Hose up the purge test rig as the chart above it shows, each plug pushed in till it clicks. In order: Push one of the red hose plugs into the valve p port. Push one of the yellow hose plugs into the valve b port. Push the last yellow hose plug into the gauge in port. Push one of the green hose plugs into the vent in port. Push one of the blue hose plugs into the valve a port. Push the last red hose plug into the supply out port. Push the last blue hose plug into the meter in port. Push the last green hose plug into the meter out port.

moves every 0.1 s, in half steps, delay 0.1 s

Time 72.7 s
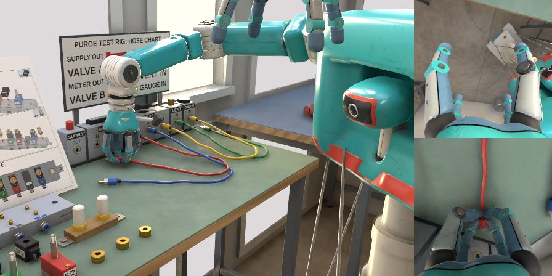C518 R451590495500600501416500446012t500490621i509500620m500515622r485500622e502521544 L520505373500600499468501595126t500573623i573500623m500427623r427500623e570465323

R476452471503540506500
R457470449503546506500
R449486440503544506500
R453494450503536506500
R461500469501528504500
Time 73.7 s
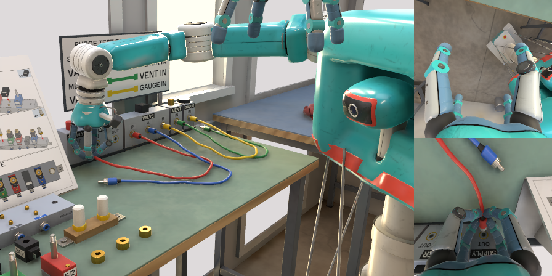C518 R436584481494600505401494491012t500490621i509500620m500515622r485500622e493522526 L520505372500600499468501595126t500573623i573500623m500427623r427500623e570465323

hold
hold
hold
R500496502
R497498505498498498500
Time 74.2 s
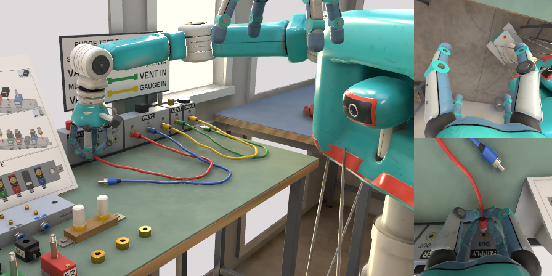C518 R436584481494600505401494491011t500490621i509500620m500515622r485500623e493522526 L520505372500600499468501595126t500573623i573500623m500427623r427500623e570465323

R495500507
R493498507
R493496507
R493494507
R491496511503500504500
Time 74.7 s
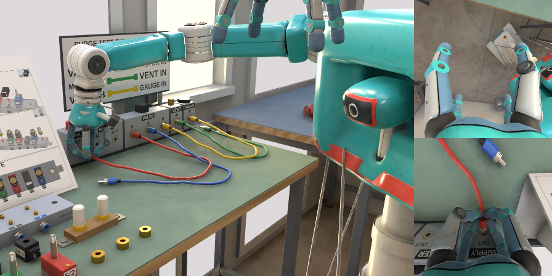C518 R434585482495600504401496490011t500490621i509500620m500515622r485500623e493523525 L520505372500600499468501595126t500573623i573500623m500427623r427500623e570465323

R489496512508500511500
R486496514512502516500
R484494516515502518500
R481494521512502516500
R477494523
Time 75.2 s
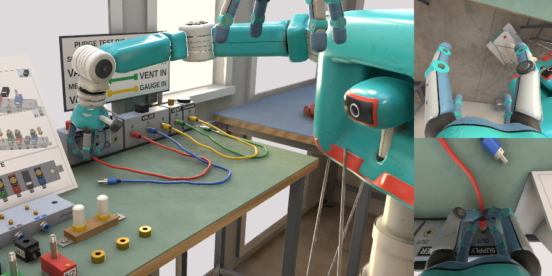C518 R434585482486598512402487489011t500490621i509500620m500515622r485500622e493522526 L521505372500600499468501595126t500573623i573500623m500427623r427500623e570465323

R498500502500500500500
hold
hold
hold
hold
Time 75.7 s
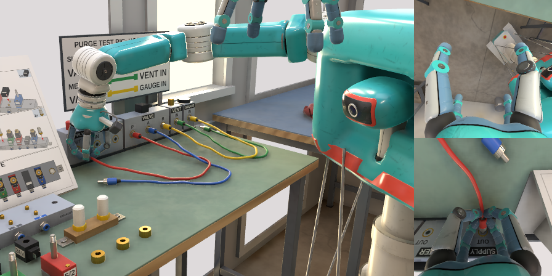C518 R434585482486598512401487489011t500490621i509500620m500515622r485500623e493522526 L520505372500600499468501595126t500573623i573500623m500427623r427500623e570465323

hold
hold
R502496500
R507496495
R513498490
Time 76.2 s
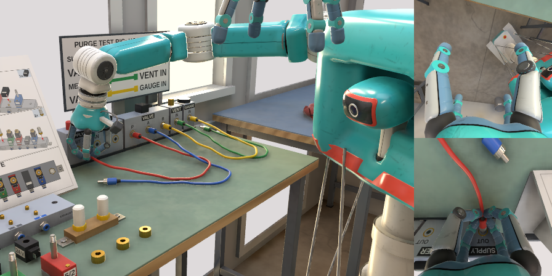C518 R434585482486598512402487489011t500490621i509500620m500515622r485500623e494522526 L520505373500600499468501595126t500573623i573500623m500427623r427500623e570465323

R511498492
hold
hold
hold
hold
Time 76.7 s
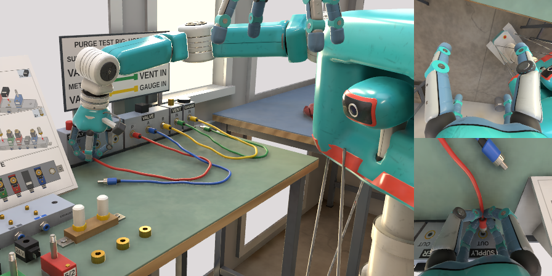C518 R435585481486598512402487488011t500490621i509500620m500515622r485500623e494523526 L520505372500600499468501595126t500573623i573500623m500427623r427500623e570465323

hold
hold
R500494502495502497500
R497490505488502487500
R495490509486502486500
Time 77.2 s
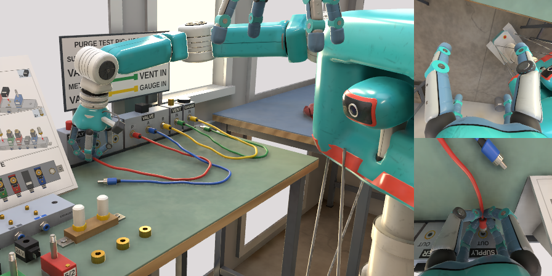C518 R435585481490599508401491490011t500490621i509500620m500515622r485500623e494523526 L520505372500600499468501595126t500573623i573500623m500427623r427500623e570465323

R495492509493502491500
R495494507
R491496507502500502500
R491496509505500507500
R491496509508500513500
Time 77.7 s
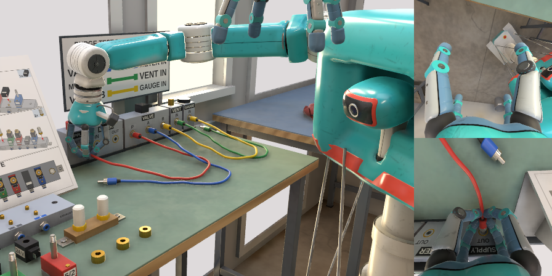C518 R433584483492600506401493490011t500490621i509500620m500515622r485500623e493523525 L520505372500600499468501595126t500573623i573500623m500427623r427500623e570465323

R489496512510502515500
R489496512510502513500
R488494514
R484494516
R480494519
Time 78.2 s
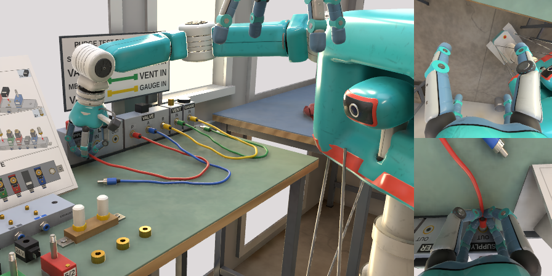C518 R432584483486598511401487490011t500490621i509500620m500515622r485500623e493522526 L520505372500600499468501595126t500573623i573500623m500427623r427500623e570465323

R479494521
R481492521
R482492519
R482492519
hold
hold
